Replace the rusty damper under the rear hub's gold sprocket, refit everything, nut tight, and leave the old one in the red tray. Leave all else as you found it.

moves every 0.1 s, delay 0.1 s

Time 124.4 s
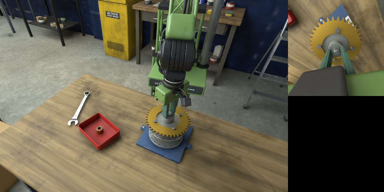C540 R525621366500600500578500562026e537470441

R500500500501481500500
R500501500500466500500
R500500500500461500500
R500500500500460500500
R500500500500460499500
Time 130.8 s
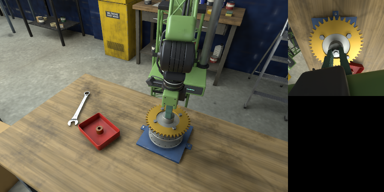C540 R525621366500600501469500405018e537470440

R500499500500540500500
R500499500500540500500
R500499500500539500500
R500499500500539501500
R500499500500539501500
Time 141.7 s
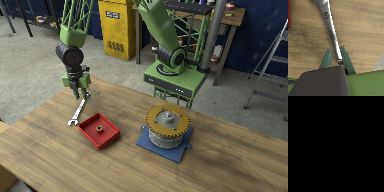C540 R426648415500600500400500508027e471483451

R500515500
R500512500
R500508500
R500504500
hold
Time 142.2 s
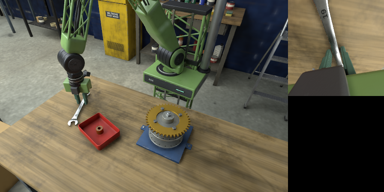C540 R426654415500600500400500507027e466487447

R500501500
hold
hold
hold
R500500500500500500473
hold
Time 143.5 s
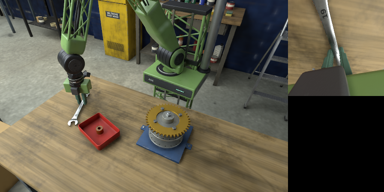C540 R426655415500600500400500507019e466488447

R500485500
R501477500
R500473500
R500475500
R500480500
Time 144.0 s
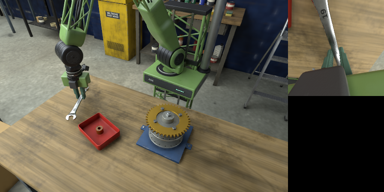C540 R426644415500600500400500507019e472483452

R500487499
R500492500
R500497500
R500499500
hold
hold
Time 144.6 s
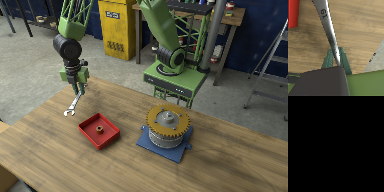C540 R426639415500600500400500507019e476480455

B500500505
B500500518
B500500535
B500500550
B500500558
B500500557
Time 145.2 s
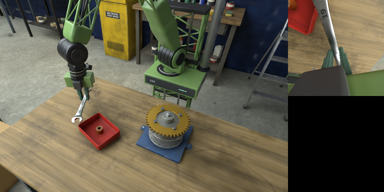C540 R439639401500600500400500495019e486480445

B500500549
B500500536
B500500518
hold
hold
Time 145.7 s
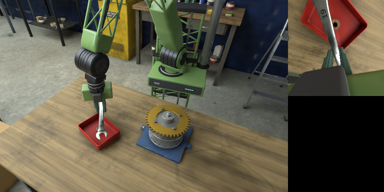C540 R457639387500600500402500481019e495480438

hold
hold
R500495500500497500500
R500489500500492500500
R502483498500488500500
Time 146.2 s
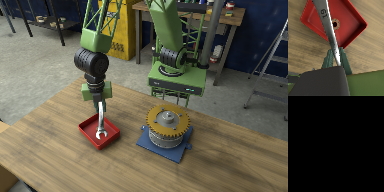C540 R456639387500600500402500480019e495479438

R504481495499486500500
R506480492499483500500
R508481490500482500500
R510484488500482499500
R511486487500482499500
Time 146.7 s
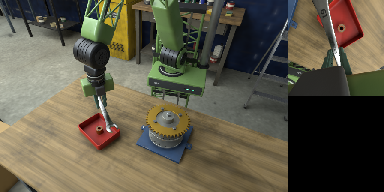C540 R459629384500600500412500452019e501475443

R511488486500482500500
R512490486499482500500
R512491485499481499500
R512491484500481500500
R513493484500482500500
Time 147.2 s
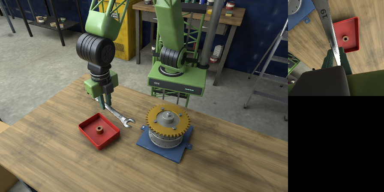C540 R466622376501600500435500424019e507474443

R514493484500482499500
R513494484499482499500
R514495484499482500500
R513495484500482500500
R513495483500482499500
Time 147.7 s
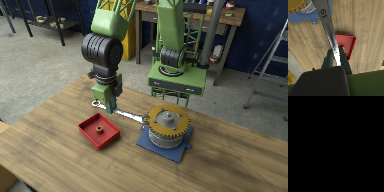C540 R473619367501600500465500406019e511474440

R513496484499482499500
R514497484499482500500
R514498483500482500500
R514499484500482499500
R512502486500484499500
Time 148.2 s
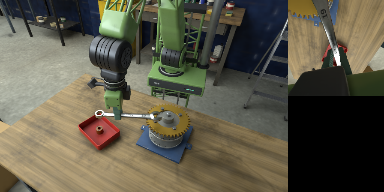C540 R481617358501600500500500400019e515475435

R509505489500487500500
R505506493500491500500
R502505498499494499500
R500504500499496499500
R500502500500498500500
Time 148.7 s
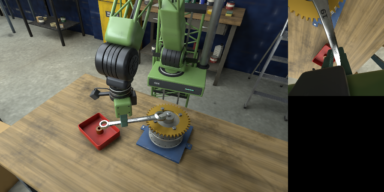C540 R485620353501600500523500403019e516477431

hold
hold
R500500500
hold
hold
R502501501
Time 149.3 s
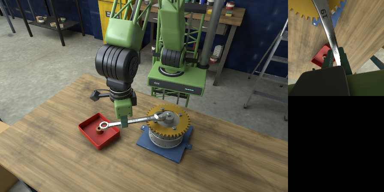C540 R485620353501600500524500403019e516477431

R505503501500499500500
R506503501
R505501502
R504500502
R504500501
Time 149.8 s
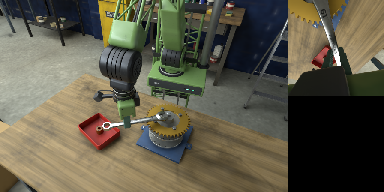C540 R488622354501600500525500403019e517477430

R502500502501501500500
R500499505501502500500
R499499508500504500500
R499499510500506500500
R499499512500507499500
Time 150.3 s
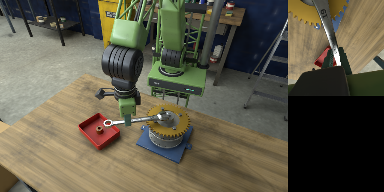C540 R488622357500600500518500402019e518476432

R499499512500507499500
R500499513501507500500
R501499512501507500500
R502500510501506499500
R503499507500504499500
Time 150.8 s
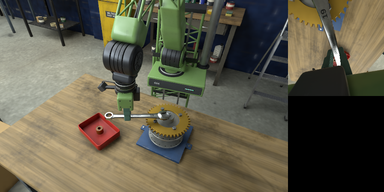C540 R488622363501600500503500400019e518475436

R505500504
R506499502
R506499501501499500500
R505499501
R503500501
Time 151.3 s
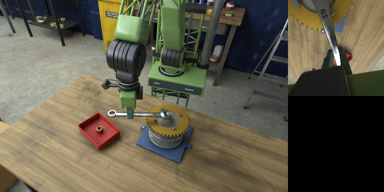C540 R490622364501600500501500400019e519474437

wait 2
R500499500
R500499501
R500499505500503500500
R500499509500508500500
R501499515500512500500
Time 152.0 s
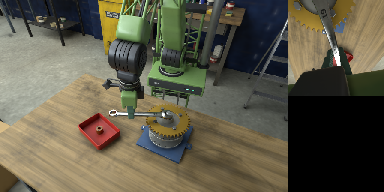C540 R491622365501600500498500400019e520473438

R503500519500515499500
R504499522501517499500
R506499522501517499500
R507499522501518499500
R509499521501517499500
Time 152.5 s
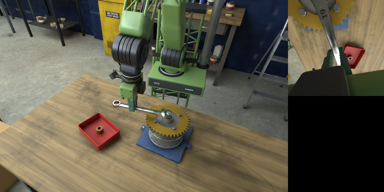C540 R492622375501600499469499405019e521470445

R510499521501517499500
R512499521501518499500
R513499520501518499500
R515499519501518499500
R516499518501518499500
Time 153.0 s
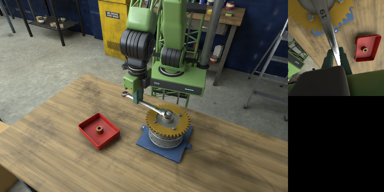C540 R497622385500600499440499420019e524467452

R518499517501518499500
R519499517501518498500
R520499516500519498500
R522499514500519498500
R523499513501519498500
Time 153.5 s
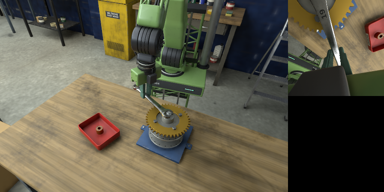C540 R506622394499600498415499448019e530464459

R523499511501518498500
R525499510501519498500
R525499508501519498500
R526499507500519498500
R527499505500519498500
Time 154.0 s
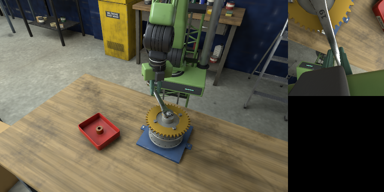C540 R516622399499600499402499479019e535463463

R527499503500519498500
R527499501500519498500
R528499499500519498500
R528499497500519498500
R528499495500519498500
